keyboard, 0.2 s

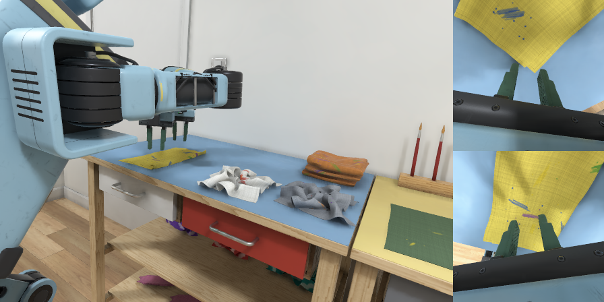R -226 226 930, 0 100 0, 100 0 2, 32. L -176 229 1124, 0 100 0, -100 0 -2, 32. Base. Camera 1058, 2 23 97, 100 -9 0

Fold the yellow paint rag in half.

R> d19 w18 q8 L> a2 w1 q8
